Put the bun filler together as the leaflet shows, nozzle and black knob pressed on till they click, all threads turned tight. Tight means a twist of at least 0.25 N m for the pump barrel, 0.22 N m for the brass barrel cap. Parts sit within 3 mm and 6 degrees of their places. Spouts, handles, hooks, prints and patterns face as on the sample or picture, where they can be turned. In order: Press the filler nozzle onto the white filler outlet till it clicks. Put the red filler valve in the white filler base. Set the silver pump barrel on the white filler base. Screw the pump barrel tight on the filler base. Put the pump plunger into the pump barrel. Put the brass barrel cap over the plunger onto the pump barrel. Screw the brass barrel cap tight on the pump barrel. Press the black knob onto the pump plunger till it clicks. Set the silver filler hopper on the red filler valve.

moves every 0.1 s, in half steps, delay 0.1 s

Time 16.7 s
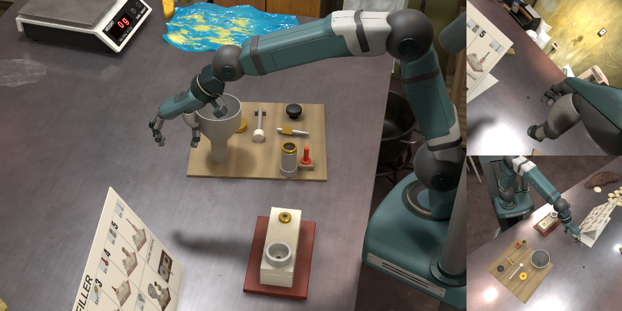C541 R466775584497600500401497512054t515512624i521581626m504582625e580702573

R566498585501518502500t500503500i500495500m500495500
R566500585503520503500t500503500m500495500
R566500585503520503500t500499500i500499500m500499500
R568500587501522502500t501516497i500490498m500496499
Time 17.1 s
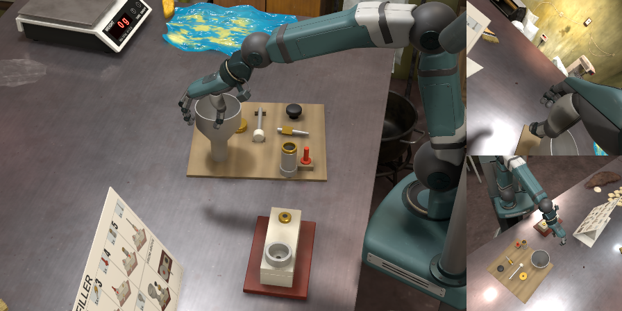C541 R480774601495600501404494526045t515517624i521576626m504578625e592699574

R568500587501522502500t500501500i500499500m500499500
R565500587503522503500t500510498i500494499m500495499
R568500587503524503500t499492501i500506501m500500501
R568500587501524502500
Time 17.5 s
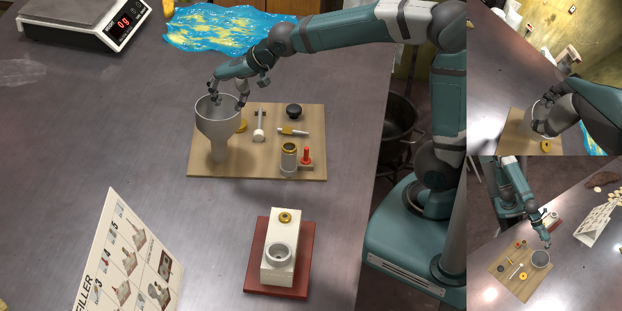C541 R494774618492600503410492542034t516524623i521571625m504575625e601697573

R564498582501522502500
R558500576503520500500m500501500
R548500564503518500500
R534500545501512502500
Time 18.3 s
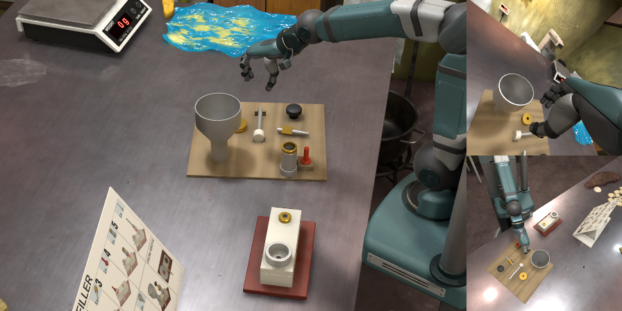C541 R510775639491599506420489559044t515517624i521577625m504576625e607697571

hold
R500494500
R500480500e500482500
R500464500e498464501
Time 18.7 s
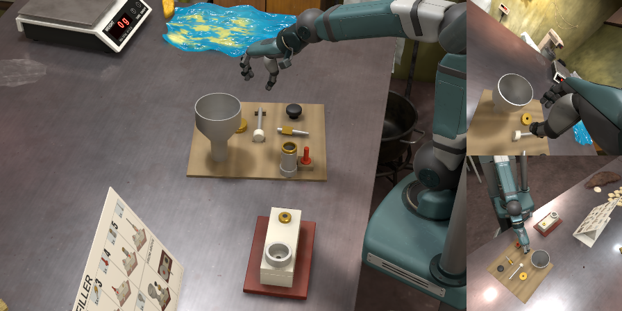C541 R510773639491599506420489559045t515517624i521577625m504576625e607696571

R501454502e500454500
R501448502e502456499
R500450500e502458499
R500456500e500458500
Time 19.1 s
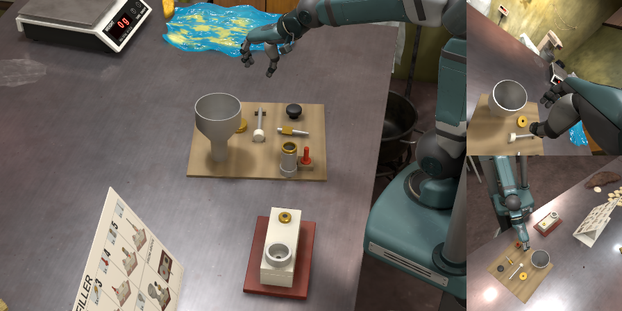C541 R510762639491599506420489559045t515517624i521577625m504577625e607686571

R500460500e498458501
R500468500e497458503
R500484500e495470504
hold
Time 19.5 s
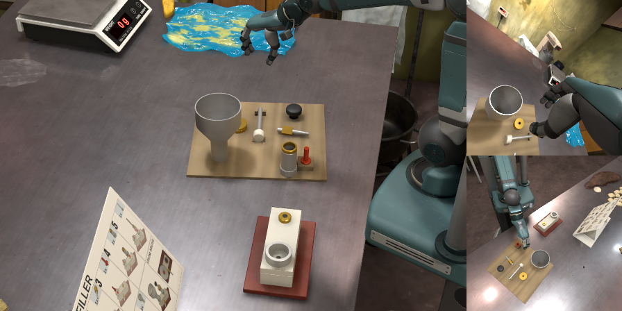C541 R510755639491599506420489559045t515517624i521577625m504577625e607679571

R500500500
hold
hold
hold
B500500503
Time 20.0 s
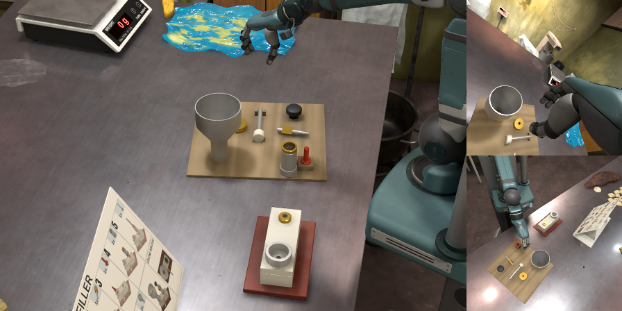C541 R510755639491599506420489559045t515517624i521577625m504577625e607678571

B499500511
B498500522
B498500532
R500498497 B497500542
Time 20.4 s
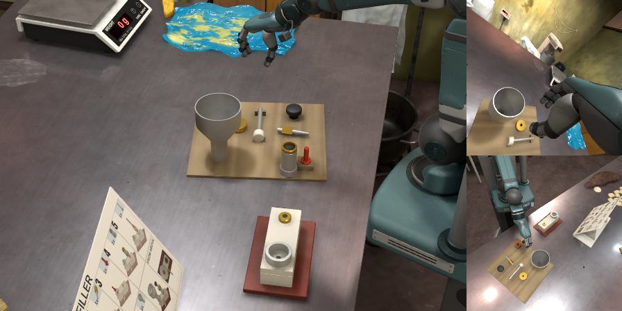C541 R508755635491599506418489557045t515517624i521577625m504577625e607678571

R499500498 B496500550
B496500558
B496500565
B495500571
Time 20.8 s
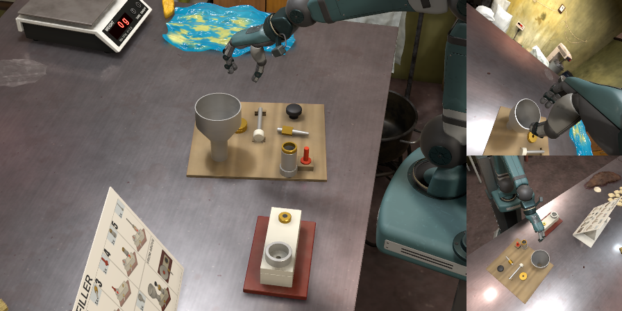C541 R500755617490599505411489545045t515517624i521577625m504577625e607678568

B494500575
R501498497 B494500578
B494500581
B494500582
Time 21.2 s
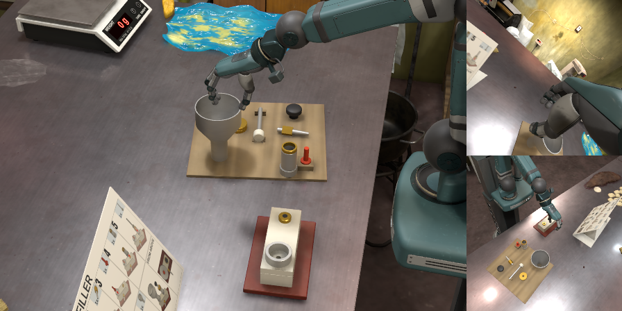C541 R492755584489599502403489521045t515517624i521577625m504577625e609678563

B494500581
B494500579
B494500576
B495500572
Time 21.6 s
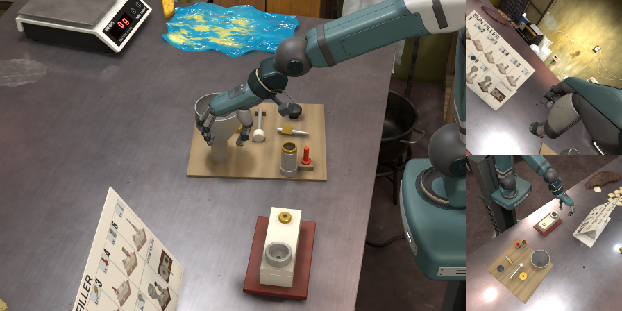C541 R493755551489599499401489497045t515517624i521577625m504577625e611678559

R500500500 B495500566
B496500559
B496500551
B497500542
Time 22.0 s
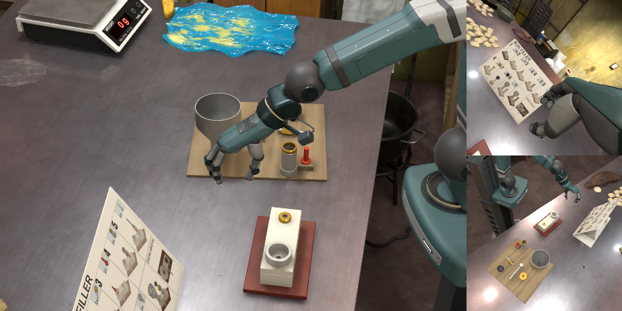C541 R499755526489599497403489478045t515517624i521577625m504577625e613678556

R500500502 B497500532
B498500523
B499500513
R498500501 B497500504
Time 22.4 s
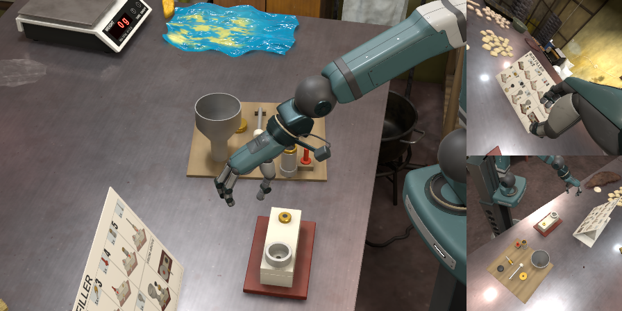C541 R503755516490599497405489470045t515517624i521577625m504577625e614678555

B488500499
B473500499
R508496502500500500500 B459500501
B449500503
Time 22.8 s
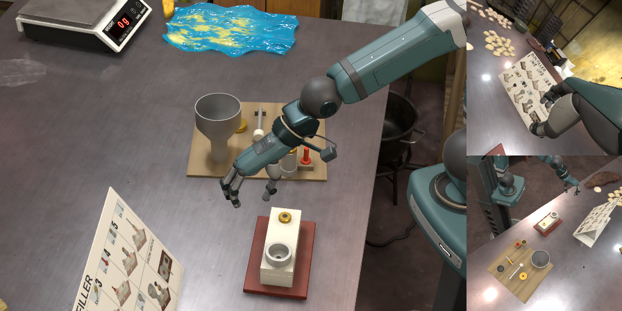C541 R510756518490599497405490470045t515517624i521577625m504577625e624678558

R502498500 B443500503
B441500502
B442500502
B448500502
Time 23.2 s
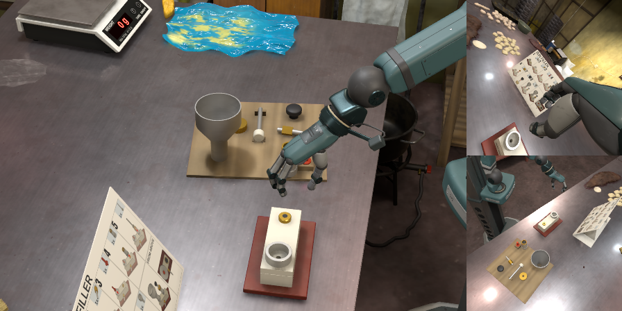C541 R533755526490599497405490469045t515517624i521577625m504577625e647678567

B458500501
B471500501
B486500500
hold
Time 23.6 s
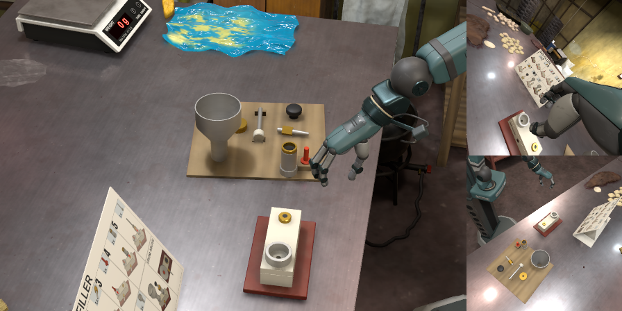C541 R548755531490599497405489469045t515517624i521577625m504577625e659678571

hold
hold
hold
hold
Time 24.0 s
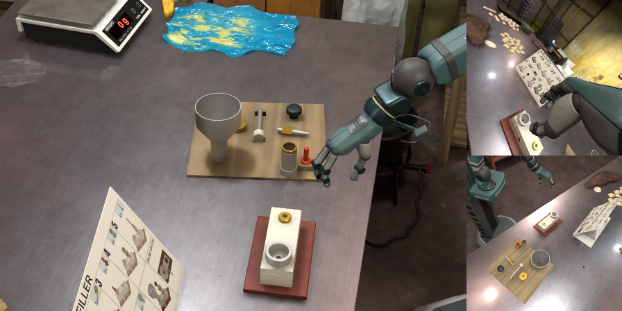C541 R549755531490599497405490469045t515517624i521577625m504577625e660678571

hold
B500500500 E496498
E476491
E445480
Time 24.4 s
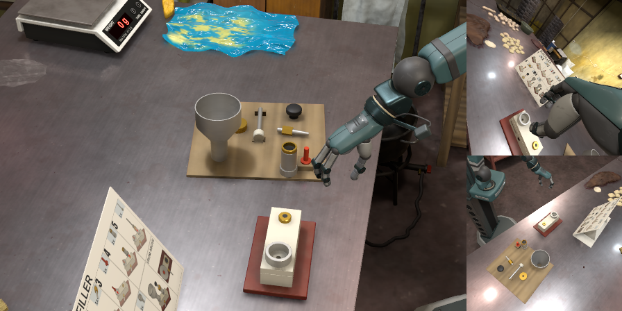C541 R549755531490599497405490469045t515517624i521577625m504577625e660678571

E414469
E397462
E400463
E423471
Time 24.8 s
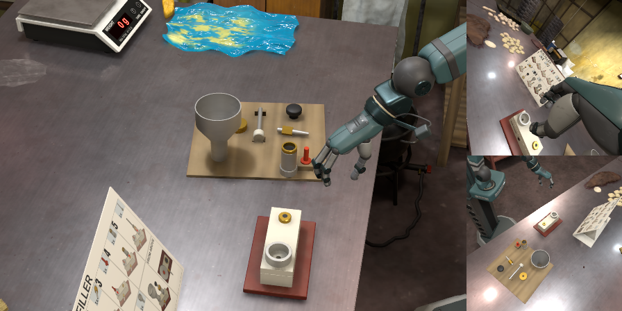C541 R549755531490599497405490469045t515517624i521577625m504577625e660678571

hold
hold
hold
hold
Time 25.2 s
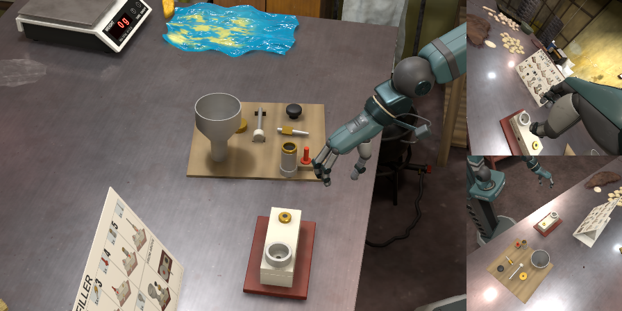C541 R549755531490599497405490469045t515517624i521577625m504577625e660678571

hold
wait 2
R499506515500504500500t500505500i500495500m500495500
R499516534500508500500
R499528559499514498500t500505500i500495500m500495500
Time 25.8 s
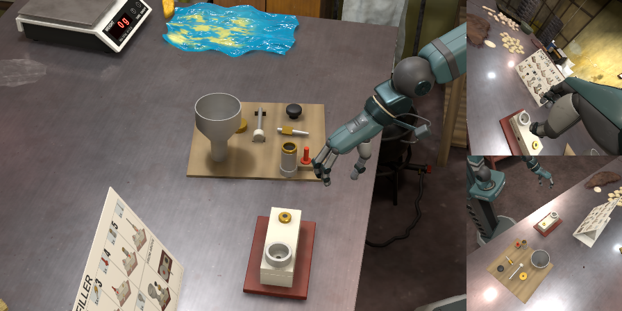C541 R549756532490599497405490470043t515518624i521576626m504576625e660678571

R500536580501518497500t500504500i500495500m500495500
R498542594501522497500t500504500i500495500m500495500
R496544601501524497500i500494500m500495500
R495546605501526497500t500504500i500494500m500495500
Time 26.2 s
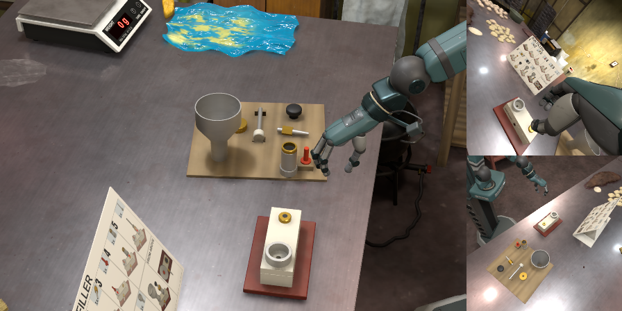C541 R549763547491600498402491482030t515524624i521569626m504569625e660678572

R496546607501526497500t500504500i500494500m500495500
R496548607501526497500t500504500i500494500m500495500
R497548609501526497500t500504500i500494500m500495500
R497546609502524499500t500504500i500494500m500495500
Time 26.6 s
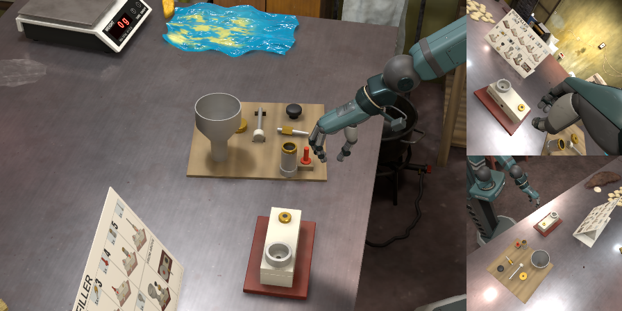C541 R548773568493600499400493501020t515528624i521562626m504563625e657678572

R499546608502524499500t500504500m500495500
R499548608501524497500t500504500
R497548609501526497500t500505500
R497546609499524498500t500505500
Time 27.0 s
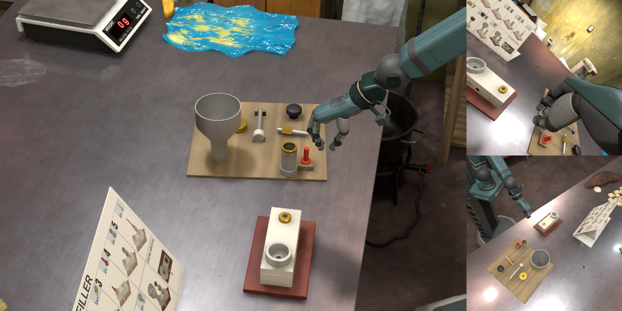C541 R547783590494600501402494519009t515532624i521556626m504557626e648679574

R499546608501524497500t500503499i500498499m500499499
R500546608501522497500t500508497i500494497m500497498
R499548608501522497500t500501500i500501500m499500500
R499548608499522498500m500501501
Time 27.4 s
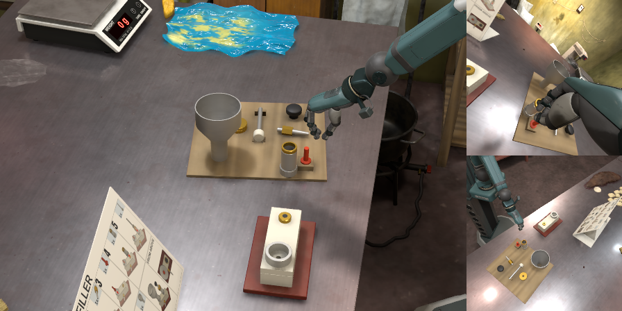C541 R547793611497600501407496536002t516538623i521554625m504556625e638682581

R499548608499522498500
R500546608502520499500
R500546608502518499500
R500546606499518498500
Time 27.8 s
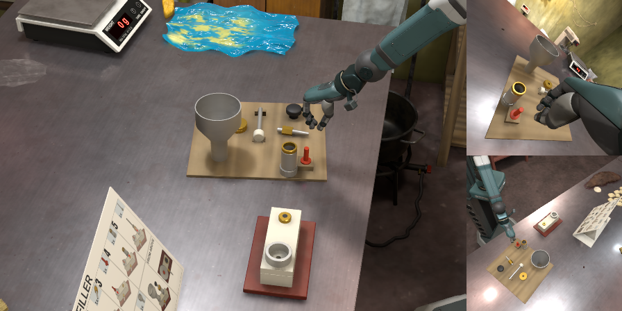C541 R546804636498600501414498551004t515537624i521556625m504556625e625689594

R498546606499518498500
R500544599499516498500
R500540589500512500500
R500530568502510499500
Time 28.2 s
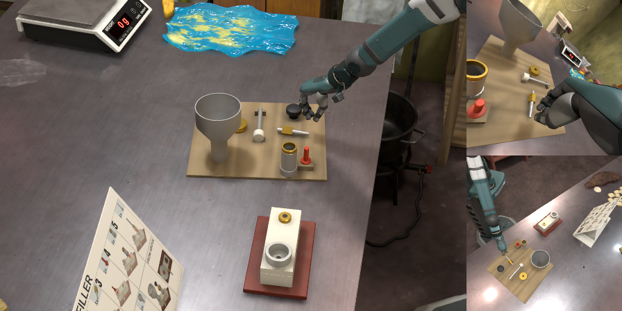C541 R546814656500600499421500562004t515537624i521556625m504556625e618698606

R500518544
R501508523
hold
R501500502500502500500
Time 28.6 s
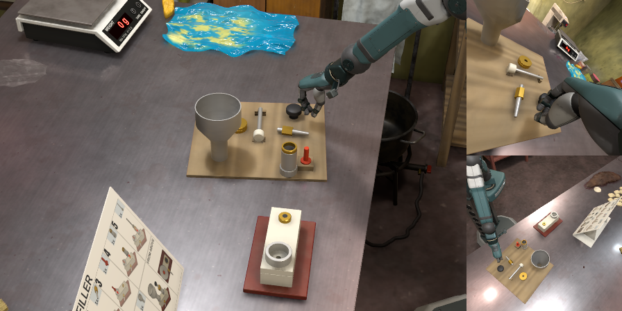C541 R545817664500600500423500564004t515537624i521556625m504556625e617701609

hold
hold
hold
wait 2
R491510492500498500500
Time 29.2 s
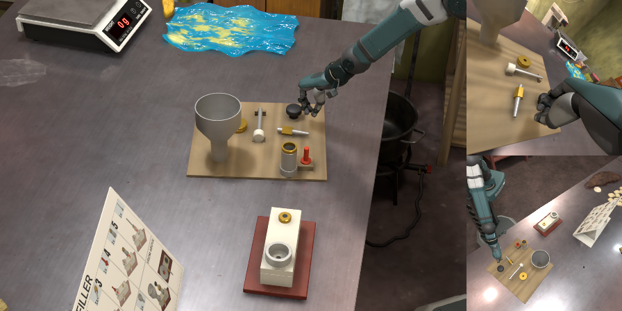C541 R546817665500600500424500564004t515537624i521556625m504556625e617701610

R481522487500496500500
R478534484500494500500
R480540484500494500500
R487536486
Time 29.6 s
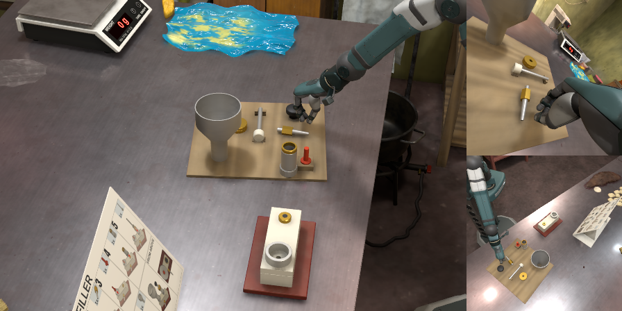C541 R542823662500600500422500562004t515537624i521556625m504556625e614704610

R493530485501498502500
R497518478501496502500
R498506469500494500500
R495500466500494500500
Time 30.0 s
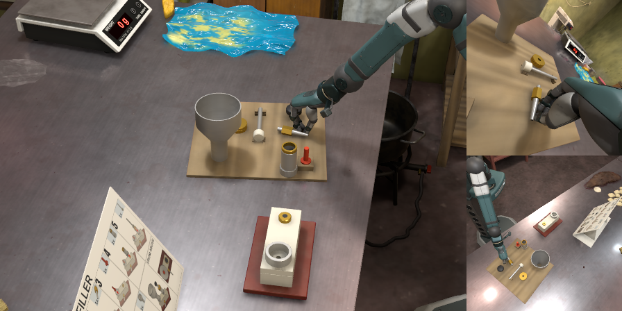C541 R540828658500600500420500560004t515537624i521556625m504556625e610707611

R488500466500494500500
R483500468500494500500
R478500472500494500500
R473498477500494500500
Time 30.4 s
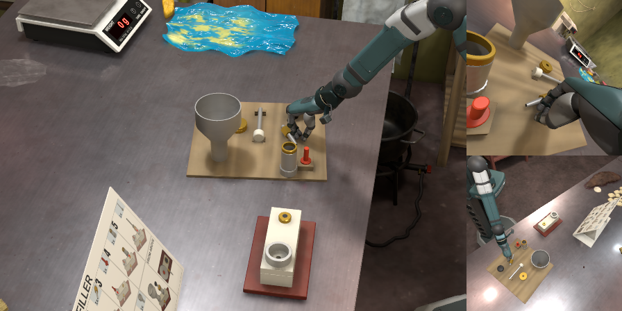C541 R537828651500600500417500556004t515537624i521556625m504556625e609706607

R470500481500494500500
R466500488500494500500
R468498494
R480486498500498500500
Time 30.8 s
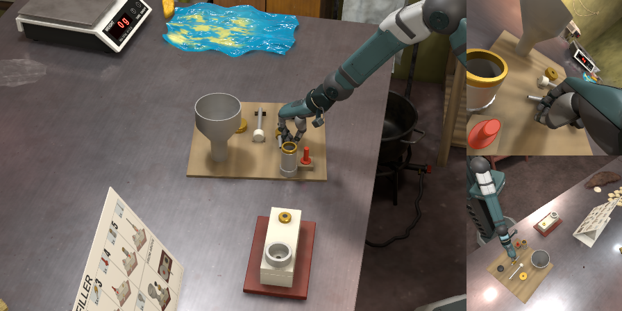C541 R531828648500600500415500552004t515537624i521556625m504556625e607708606

R494476502
R504470513500504500500
R507472527498508501500
R508472542496512501500
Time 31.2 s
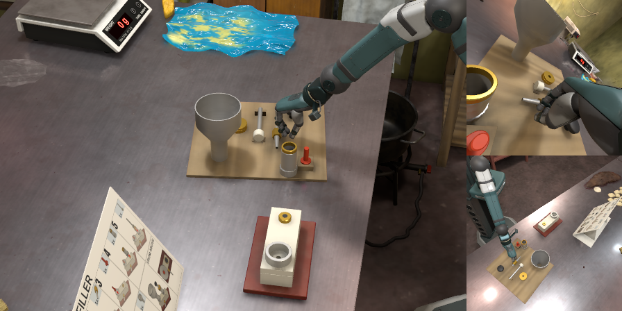C541 R530823650500600500416500554004t515537624i521556625m504556625e608706605

R508470550497514503500
R507474546499512503500
R505482534498508501500
R505492520
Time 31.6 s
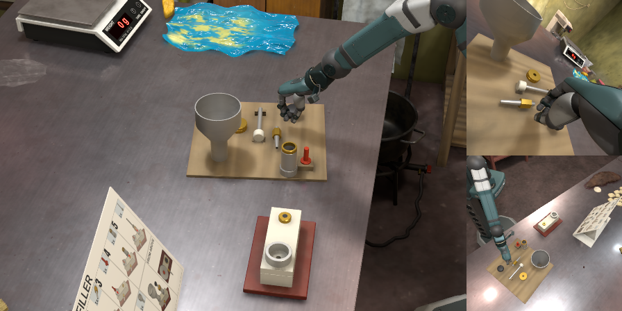C541 R532817659498600498421500561004t515537624i521556625m504556625e610705608

R503498508500502500500
hold
hold
R500500500t500488500i500512500m500512500
hold
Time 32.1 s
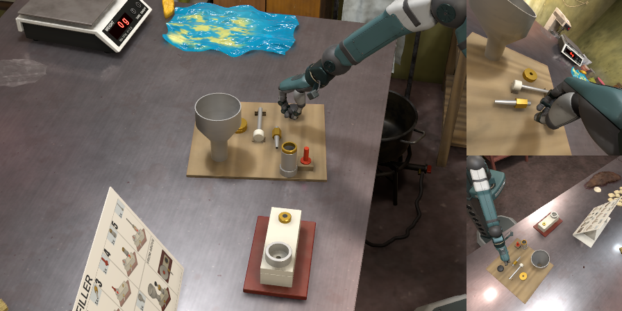C541 R532817661498600497422500562005t515537624i521557625m504557625e611705609

hold
hold
hold
hold
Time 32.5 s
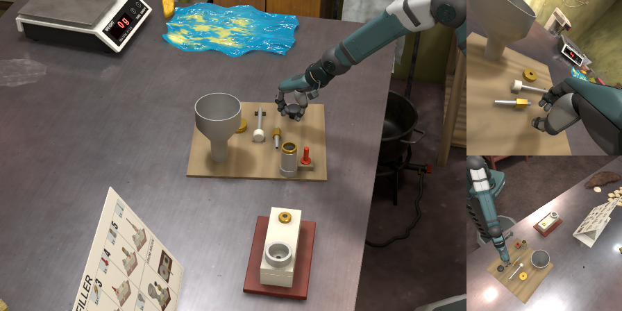C541 R532817661498600498422500562027t515526624i521568625m504568625e611705609

hold
hold
R492502490502496499500t500501500i500499500m500499500
R484506478504488499500t500507499i500495499m500497499
R473510465507480496500t500501500i500499500m500499500
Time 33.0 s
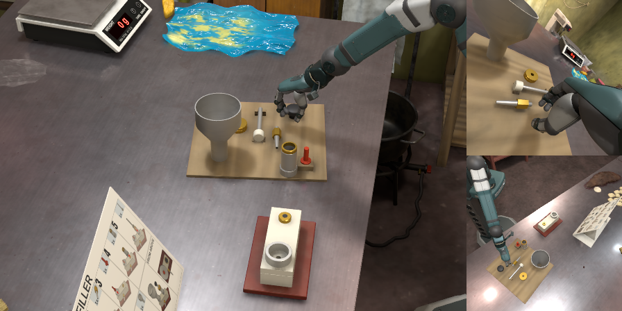C541 R531817659499600498420500560027t515526624i521568625m504568625e611705608

R466512455509476495500t500508498i500494499m500497499
R463514447509474495500t500498500i500501500m500500501
R464516449509474495500
R473524463508480497500t500496501m500501500
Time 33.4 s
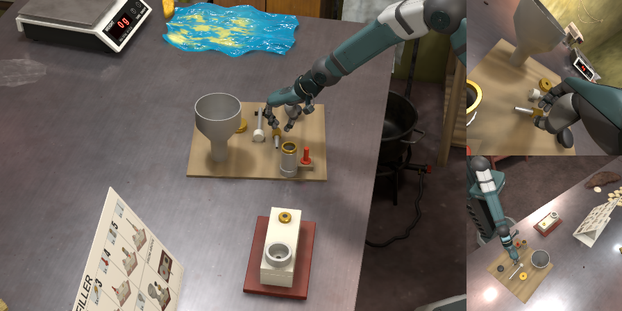C541 R523820649503600506410500543022t515529623i521565625m504566626e606708604

R484532478504490499500
R494532489502496499500
R498526494
R499516498
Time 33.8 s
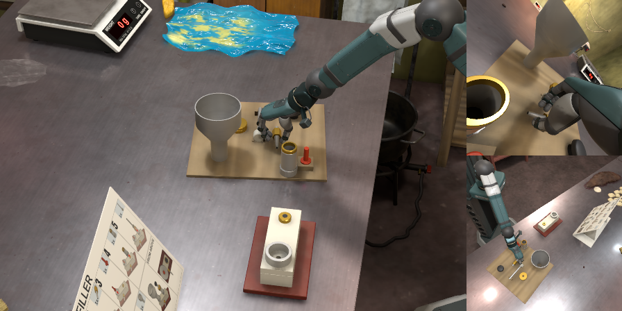C541 R521826646503600508408500538024t515527624i521566625m504566625e603711604

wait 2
Rm500502501
Ri500501500
R501502497t500507499i500497499m500499500
R505504496t501517496i500491498m500496499
R503506497t502526491i499484495m500492497
